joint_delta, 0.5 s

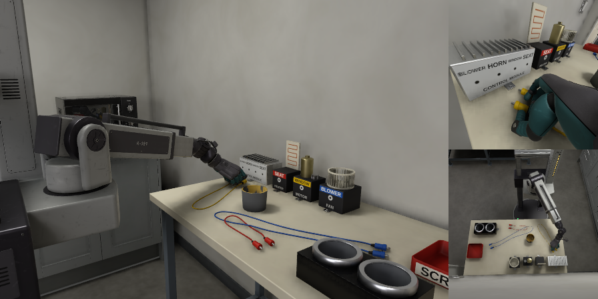R joints -25 77 106 -45 -54 116, 718 205 853, 44 25 -86, 49 -87 0, 9, tips 17 28 104, 18 68 105, 7 36 87, -8 31 78, -18 32 71. Torso joints 653. Base. Camera -99 -909 1297, 55 81 -21, 83 -56 -1

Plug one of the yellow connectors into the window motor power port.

R500491502495506508500t500500500i500500500m500500500r500500500l501500500 B500500500
